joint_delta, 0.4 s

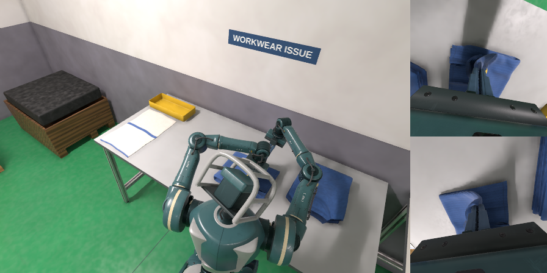R joints 106 17 -91 49 -75 94 -128, 609 -123 972, 5 15 -99, -30 -94 -16, 3. L joints 117 2 -91 88 -67 98 69, 376 -49 975, 5 14 -99, 29 94 15, 4. Torso joints 256. Base. Camera -441 -63 1923, 72 23 -66, 31 -95 0

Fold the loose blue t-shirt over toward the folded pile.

R461599511622498437517497 L484426466469480493527496 B500500500
